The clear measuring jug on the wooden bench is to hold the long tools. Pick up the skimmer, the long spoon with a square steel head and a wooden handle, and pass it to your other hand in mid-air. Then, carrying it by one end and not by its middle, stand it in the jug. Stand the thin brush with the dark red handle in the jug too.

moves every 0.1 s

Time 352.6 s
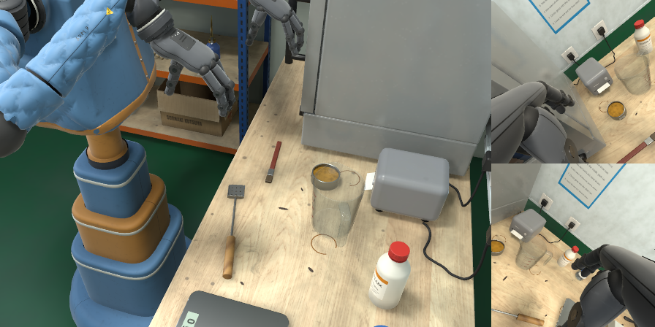C542 R481623436500600500595500470096t517487622i529606624m506607625r482607621e407607392 L519641515500600500405500530096t517513622i529394623m506393625r482393621e499611600

R499499501 L499499501m500501500r500501500
R501508500500499500500t500506502i499494501m500494500r501494500 L500497497498497501500t500495502i499506501m500506500r501506500
R503523499500498500500t500511502i499489501m500488500r501488500 L502495489496493503500t500489502i499511501m500512500r501512500
R505536498500498500500t500512501i499489501m500488500r501488500 L503493483494490504500i499511501m500512500r501512500
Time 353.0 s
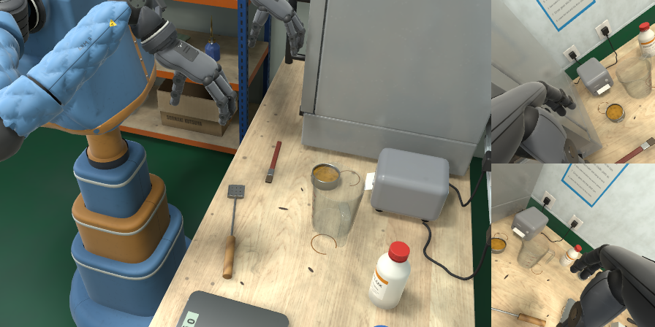C542 R483630435500600500596500472086t517495624i528597625m506599625r483598621e405609392 L520640512497600496403498523087t517505624i528403625m506402625r483402621e500611597

R507543497500497500500t500512500i499488500m500488500r501489500 L504491479493488504500t500489500i499512500m500512500r501512500
R507547496500496499500t500510500i499488500m500488500r501488500 L505491479492487505500t500490500i499512500m500512500r501512500
R507548496500496499500t500511500i499489500m500488500r501488500 L505490481492486505500t500490500i499511500m500512500r501512500
R507547496500497500500t500506500i500498500m500498500r501494500 L505489484492486505500t500488500i499511500m500512500r501512500
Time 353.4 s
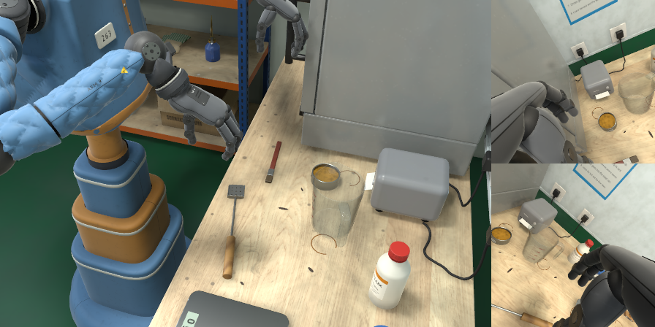C542 R486652433500600500597500477059t517508624i527584625m506584625r484584621e400617392 L522636502491598483400491503061t517493624i527417625m506416625r484417621e500611587

R506547496500496500500t501518499i500493500m500496500r500496500 L506488486491487505500t500489500i499512500m500512500r501512500
R506548495500496499500t500502500i500497500m500497500e493513502 L506487488491487505500t500491500i500505500m500505500r500505500
R505548494499496499500t500506500i500494500 L506486490492486505500t500492500i500505500m500505500r500505500
R504547494499496499500t499495500i500501500 L506485490492486505500t500497499i500504499
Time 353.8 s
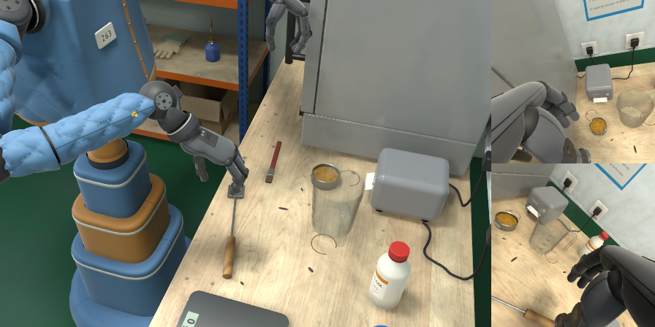C542 R489674430500600500599500483048t517516624i526579625m506582625r484582621e397624393 L525630495488594468403482483041t517482624i526425625m506425625r485425621e500611580

R504548494500496500500i500501500 L506485490492486505500t501486497i499511498m500507499
R505548495500496500500 L505485488492486505500t500498500i500501500m500501500e499490487
R505547496500496499500 L505484486492487505500t500491499i500504500m500503499e500482488
R505545496500496499500 L504484486492488504500t499505501i500495501m500498500e499483488
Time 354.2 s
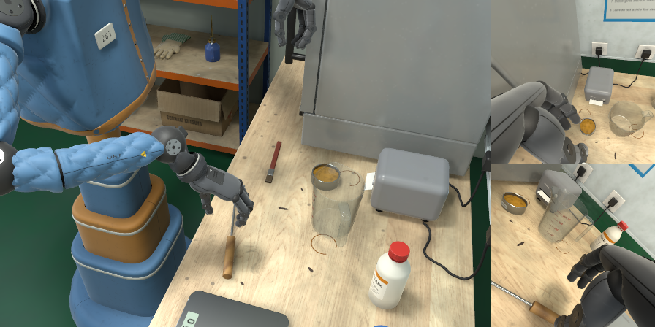C542 R492696427500600500599500490052t517512624i527581625m506581625r484582621e397632396 L528624489489588455410471467028t517474623i526431624m506429624r485427621e499606574

R504541496500497500500 L503485486493488504500e498484488
R503534497500497500500 L503486488494490503500e498482490
R503529499 L502489491495492503500e499483493
R502517500499499499500 L501491495496495502500e499488497
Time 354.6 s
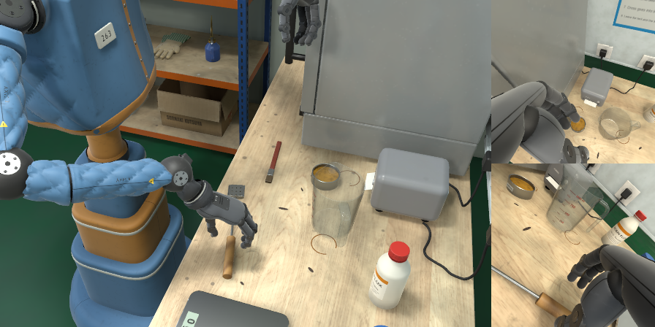C542 R493712425499600500600501494052t517512624i527581625m506581625r484582621e400638399 L530619483491584446417463457036t517479623i526427625m506427624r485427621e499598570

L500497499e499497498
R501496500
L498500502500500500500
hold
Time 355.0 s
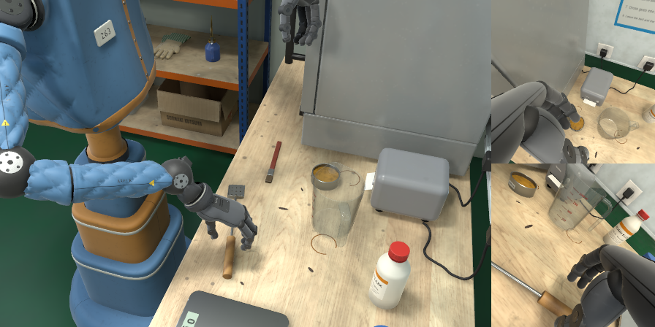C542 R494712425500600500600500494052t517512624i527581625m506581625r484582621e400638400 L530618482491583445418463457036t517479623i526427625m506427624r485427621e499597570

hold
hold
R499496502 L498497503
R499496502
hold
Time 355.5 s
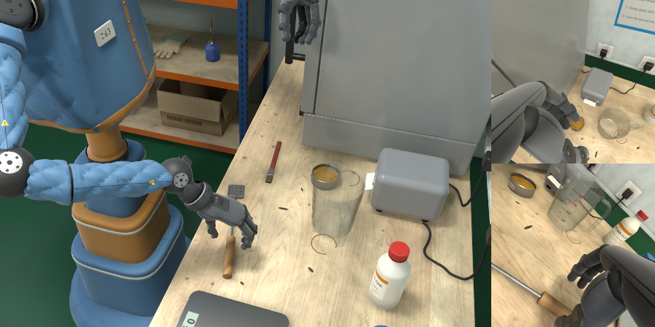C542 R494711425500600500600500494052t517512624i527581625m506581625r484582621e400638400 L530618482491583445418463457036t517479623i526427625m506427624r485427621e499597570

hold
R500511501t500502500i500498500m500498500r500498500
R500524502t500508500i499492500m500492500r501492500 L499498502
R500525503t500512500i499488500m500488500r501488500
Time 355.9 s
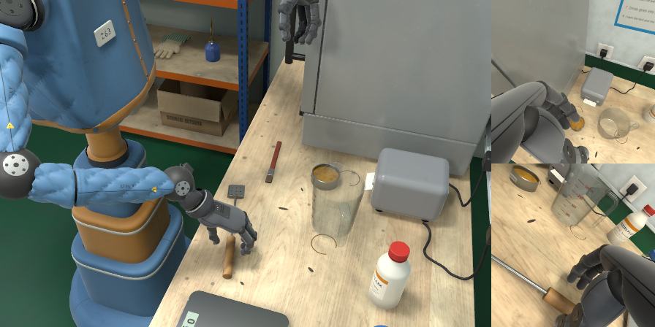C542 R494718426500600500600500494044t517516624i526576625m506577625r485577621e401640402 L530618482491583445418463457036t517479623i526427625m506427624r485427621e499597570

R500519502t500511500i499488500m500488500r501488500
R499511502t500511500i499487500m500488500r501488500
R499504501t500510500i499488500m500488500r501488500
R499501501t500510500i499493500m500494500r501494500
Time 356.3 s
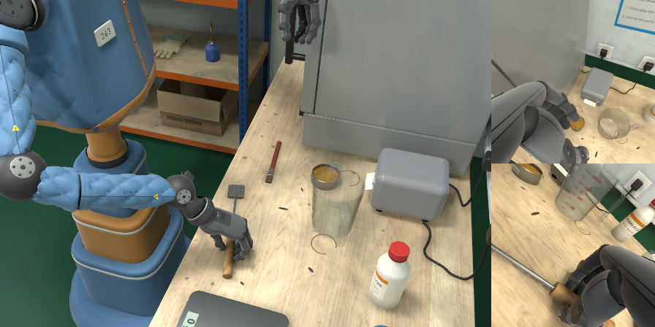C542 R494723426500600500600500494018t517528624i525562626m506562625r486562622e402643404 L530618483491583445418463457036t517479623i526427625m506427624r485427621e499597570

Rt500498500i500498500r500495500
R499500501500500500500t502513496i499492497m500497498r500497499
Rt503525490i499485494m500493496r500495498
Rt504532487i499482493m500492496r500495498
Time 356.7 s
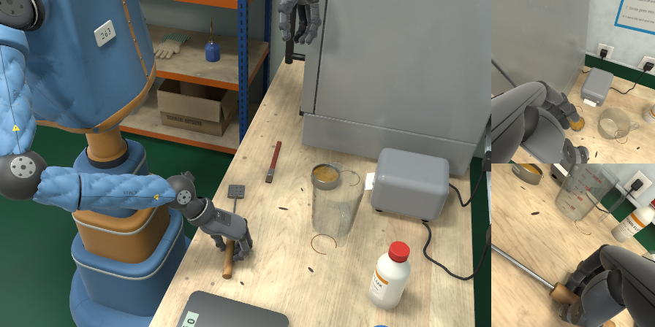C542 R494723426500600500600500494015t517529623i525560625m506561624r486561621e402643404 L530618483491583445418463457036t517479623i526427625m506427624r485427621e499597570

Rt504533486i498481492m500492496
Rt504534485m500491496
hold
Rt504532486m500492497
Rt504531487
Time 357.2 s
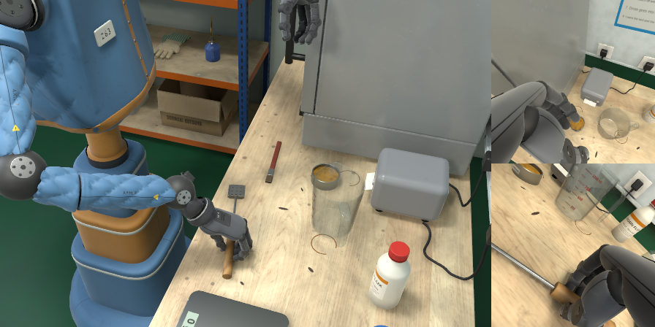C542 R494723426500600500600500494015t516529623i525560625m506561624r486561621e402643404 L530618483491583445418463457036t517479623i526427625m506427624r485427621e499597570

R499499501t504530488i499482493
R498500502t504529489i499483493m500493497
Rt504528489
Ri499484493
Rt504527490
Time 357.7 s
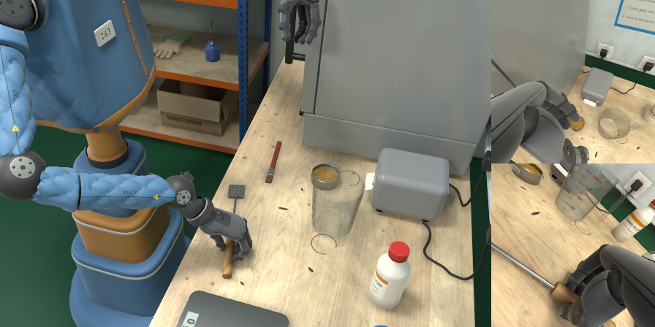C542 R494723426500600500600500494015t517529623i525561625m506561624r486561621e402644404 L530618483491583445418463457036t517479623i526427625m506427624r485427621e499597570

hold
R499494502501500499500t504528489i499483494 L500498502499499500500
R500483502503501498500 L502497502499498500500
R503470502505502497500 L503495503499497501500
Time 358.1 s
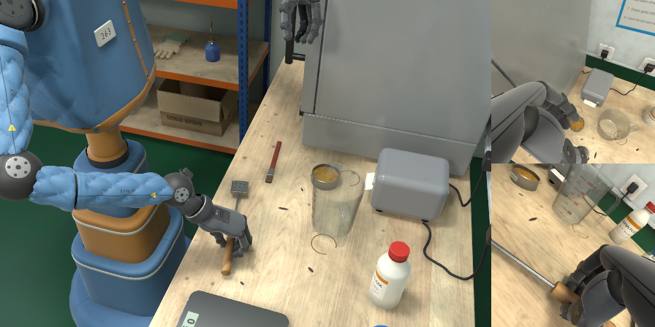C542 R494719426502600503600498493015t517530623i525561625m506561624r486560621e400642403 L531617483492583444419462455036t517479623i526427625m506427624r485427621e499597570

R504461502507503495500 L503494503499497501500e500493498
R506455504509504494500 L504494503499497501500e500491500
R509451506511505493500e498492495 L505494503499497501500e499491500
R513451507512506491500e496488492 L506493503499496501500e499492499
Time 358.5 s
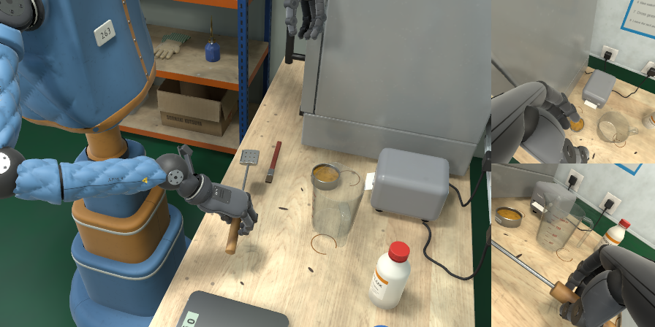C542 R498699428513598517598490485015t517530623i525561625m506561624r486560621e396637399 L533615483493582443422460452036t517480623i526427625m506427624r485427621e498593570

R515457509513506490500 L506494504499496502500
R519461510514506490500 L505493503498496502500
R520468512514506490500 L506493503498496501500
R521472512514506490500 L505493503499496501500
